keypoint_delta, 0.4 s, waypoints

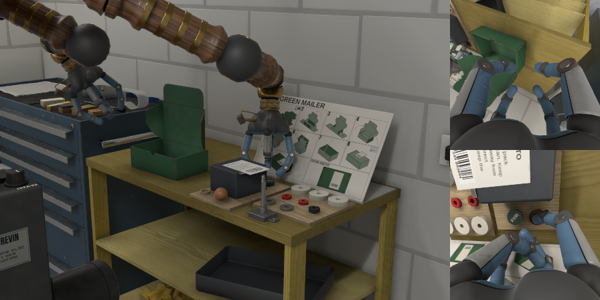R 124 532 1689, -4 95 -30, 13 31 94, 0, tips 0 33 118, 35 0 179, 0 -3 159, -34 0 179. L -378 401 1901, 56 83 2, -81 56 -18, 60, tips 0 40 179, 40 0 179, 0 -40 179, -40 0 178. Base. Camera 573, 0 27 96, 100 0 0

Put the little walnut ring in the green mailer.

R498510500501500501502501510t500501501i500500500m500494495r500500501 L500500501t500500500i500500500m500500500r500500500 B500500500
